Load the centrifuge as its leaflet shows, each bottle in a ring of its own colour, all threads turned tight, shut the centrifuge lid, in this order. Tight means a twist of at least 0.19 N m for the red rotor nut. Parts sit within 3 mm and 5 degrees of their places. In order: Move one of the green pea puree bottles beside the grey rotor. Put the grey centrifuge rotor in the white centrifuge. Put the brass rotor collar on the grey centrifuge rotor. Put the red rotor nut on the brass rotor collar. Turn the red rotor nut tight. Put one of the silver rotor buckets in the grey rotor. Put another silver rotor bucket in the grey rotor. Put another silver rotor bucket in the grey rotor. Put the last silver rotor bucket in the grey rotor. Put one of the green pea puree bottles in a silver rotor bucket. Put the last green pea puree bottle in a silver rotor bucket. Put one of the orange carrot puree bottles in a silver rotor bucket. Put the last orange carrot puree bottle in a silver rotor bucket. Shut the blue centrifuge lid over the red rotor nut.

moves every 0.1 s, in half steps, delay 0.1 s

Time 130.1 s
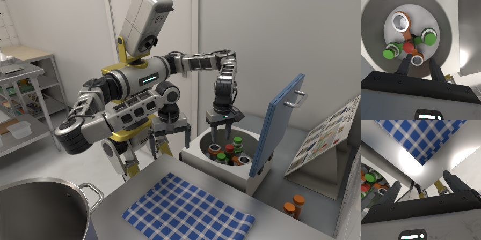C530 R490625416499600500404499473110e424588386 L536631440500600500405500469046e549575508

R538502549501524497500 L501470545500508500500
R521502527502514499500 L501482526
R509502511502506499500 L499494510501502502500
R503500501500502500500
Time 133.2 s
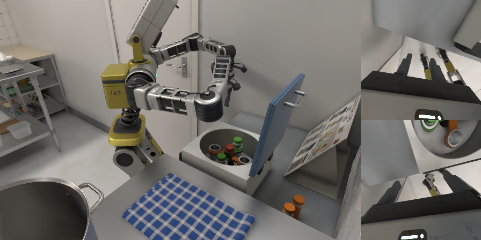C530 R542625487500600500436500423110e521584417 L553625530500600499448499415046e520572592

L500500498 B500500540
R500500498 B500500531
L501500498 B500500521
B500500510
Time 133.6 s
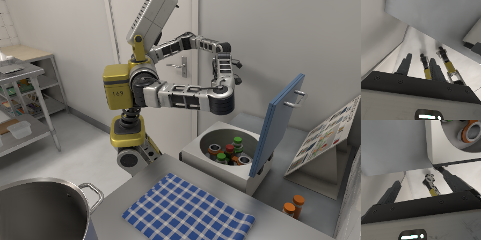C530 R544625498500600500445500416110e532584428 L550625543500600499458500409046e509572601

R499500498 L501500498
hold
hold
hold
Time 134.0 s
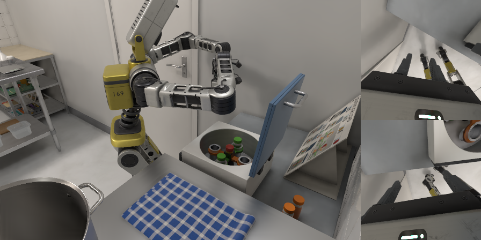C530 R544625499500600500446500416110e533584429 L550625543500600500459500409046e508572602

R498502479501508502460
R493504454503518503460
R489506424507530506460
R488510402508540509476
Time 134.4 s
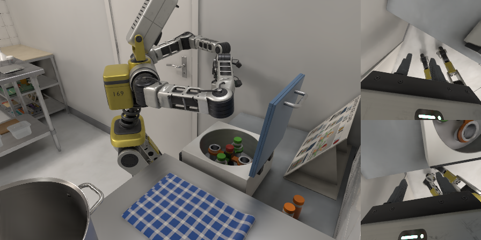C530 R543626492498600502438500421070e531585424 L550625544500600500459500409046e508572602

R486512387510546509500
R486514381512550508500
R485514376512550508500
R485512376513550506500
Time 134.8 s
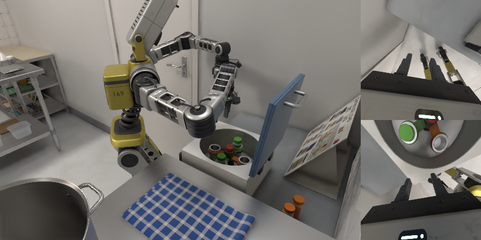C530 R540628468494599512415501448050e512588402 L550625544500600500459500409046e508572602

R487510377513550504500
R489510376513550504500
R491512376514550502500
R491512376515552500500e382492481
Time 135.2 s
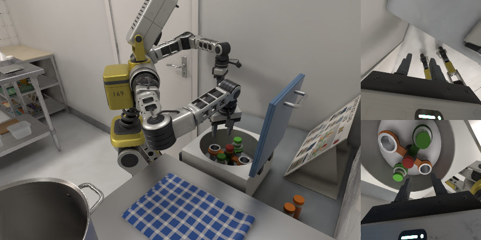C530 R537631441498597524401502483050e483587387 L550625544500600500459500409046e507572602

R492512374515552498500e395498494
R494512375515550498500e410498500
R498514374516550496500e432498505
R506514376514550494500e448502505
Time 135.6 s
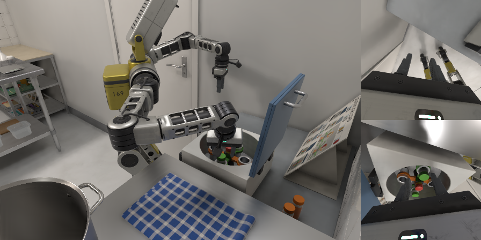C530 R535633417509594533402503517050e460586385 L550625544500600500459500409046e507572602

R526518380515546492500e480504502
R549522387516540490500e518508497
R575526403514530488500
R598526423512524487500
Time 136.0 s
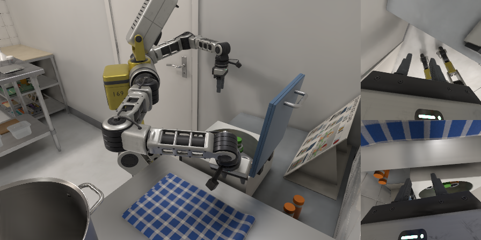C530 R540637391526588539413504550050e455587386 L550625544500600500459500409046e508572602

R616526447512524489500
R626524469511528491500
R631522494508532494500
R631520514507536496500
